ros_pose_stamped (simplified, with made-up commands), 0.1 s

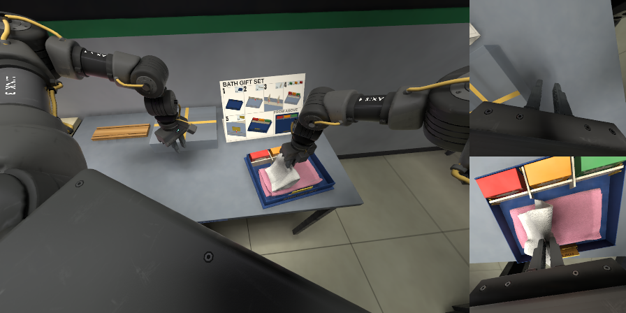R 537 -17 128, 0 0 -100, 65 -76 0, 9. L 400 400 171, 0 0 -100, -99 16 0, 22. Base. Head 25 54. Camera 116 31 682, 53 25 -81, 42 -91 0
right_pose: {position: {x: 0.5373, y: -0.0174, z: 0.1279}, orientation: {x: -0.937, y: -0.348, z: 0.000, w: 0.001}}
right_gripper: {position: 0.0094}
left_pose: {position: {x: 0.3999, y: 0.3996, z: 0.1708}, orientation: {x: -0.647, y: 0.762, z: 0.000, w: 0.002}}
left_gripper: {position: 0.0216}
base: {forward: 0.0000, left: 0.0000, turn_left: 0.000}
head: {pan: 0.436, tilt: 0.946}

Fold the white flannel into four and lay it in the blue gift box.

right_pose: {position: {x: 0.5581, y: -0.0419, z: 0.1099}, orientation: {x: -0.937, y: -0.348, z: -0.001, w: 0.000}}
right_gripper: {position: 0.0050}
left_pose: {position: {x: 0.4001, y: 0.3997, z: 0.1706}, orientation: {x: -0.647, y: 0.762, z: 0.000, w: 0.002}}
